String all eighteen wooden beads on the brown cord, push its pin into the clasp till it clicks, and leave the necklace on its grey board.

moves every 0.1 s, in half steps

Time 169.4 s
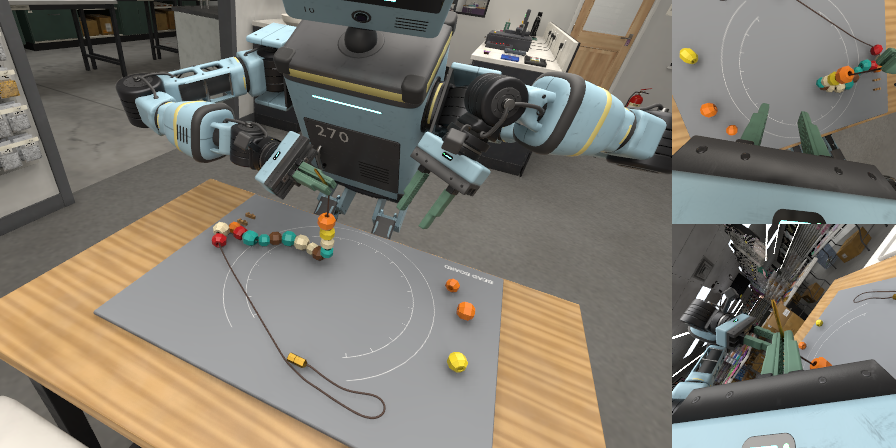C534 R505579387575500434449564443004e398575463 L543586381464593488434485574041e637547398

L597574492518492457500
L595576491518492457500
L588580491516492458500
L574578492511494466500
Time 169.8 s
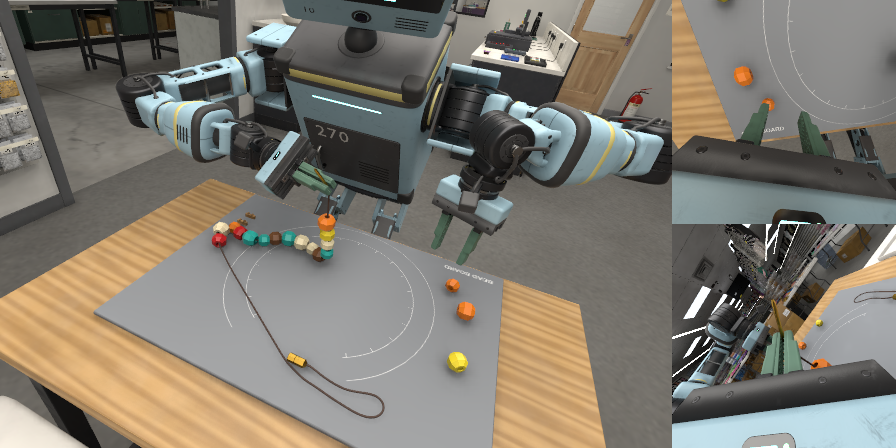C534 R505579387575500433449564443004e398575463 L562603379494600499427497569041e640552400

L549566495506496481500
L527544499501498491500
L510522498
L502508499
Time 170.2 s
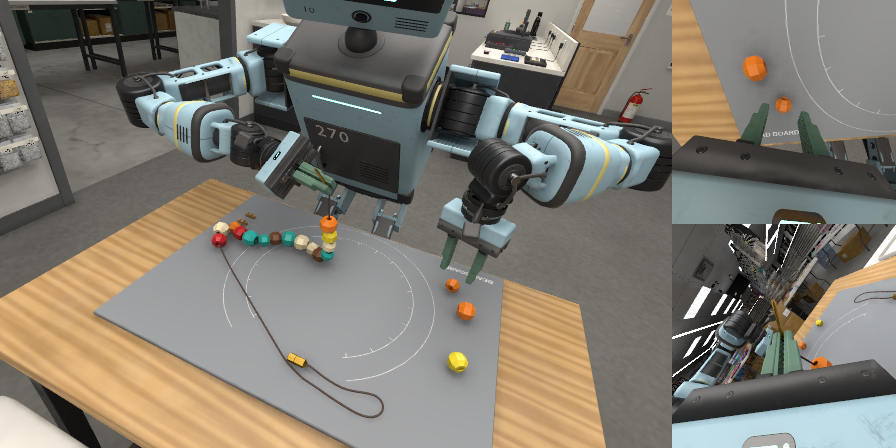C534 R505579387575500434449564443004e398575463 L568611379500600500427500568041e641555401

L500502500500500500500
Le499492503
hold
hold
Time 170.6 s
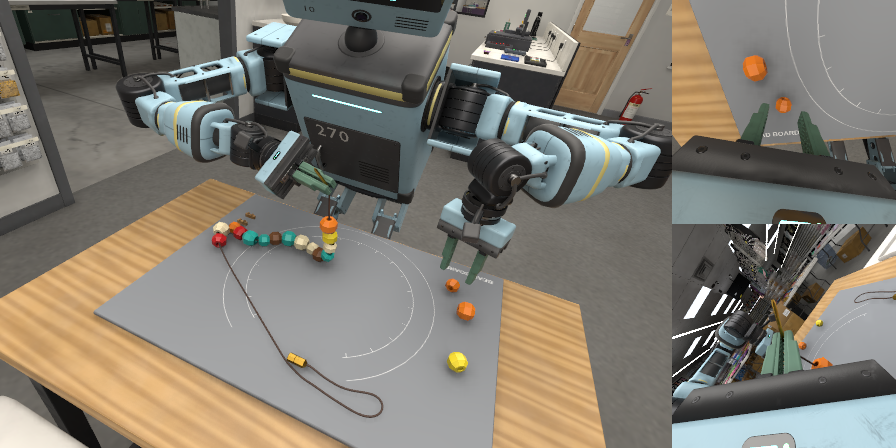C534 R505579387575500434449564443004e399575463 L568611379500600500427500568041e641554401

hold
hold
L499520496500498500500
L498540494500494500500
